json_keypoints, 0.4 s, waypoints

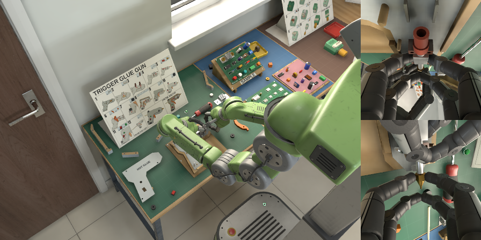R 503 13 787, 46 -1 -89, 89 -1 46, 11, tips 18 -14 146, 18 13 146, -18 6 144, -18 -6 144. L 506 82 796, 1 -70 -71, 100 0 1, 13, tips 18 14 145, 18 -15 145, -18 -5 145, -18 4 145. Base. Camera -98 654 2009, 47 -35 -81, -61 -79 0
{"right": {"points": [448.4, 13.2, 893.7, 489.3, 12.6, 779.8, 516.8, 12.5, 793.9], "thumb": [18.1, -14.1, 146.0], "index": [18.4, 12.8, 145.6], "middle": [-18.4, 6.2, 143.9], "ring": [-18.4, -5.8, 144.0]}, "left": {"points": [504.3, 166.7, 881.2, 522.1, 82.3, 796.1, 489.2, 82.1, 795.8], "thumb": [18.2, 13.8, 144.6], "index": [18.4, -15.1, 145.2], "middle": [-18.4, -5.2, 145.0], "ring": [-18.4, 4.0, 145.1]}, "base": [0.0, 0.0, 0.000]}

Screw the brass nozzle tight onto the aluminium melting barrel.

{"right": {"points": [518.0, 14.4, 907.2, 496.3, 14.1, 788.7, 516.2, 14.0, 786.8], "thumb": [18.1, 0.0, 140.1], "index": [18.4, -7.2, 136.5], "middle": [-18.4, -8.7, 136.0], "ring": [-18.4, 8.8, 136.2]}, "left": {"points": [503.0, 166.4, 874.9, 513.5, 81.9, 789.7, 493.5, 81.8, 789.7], "thumb": [18.1, -14.2, 128.7], "index": [17.4, 26.0, 119.2], "middle": [-18.4, 33.1, 115.7], "ring": [-18.4, -34.2, 114.9]}}
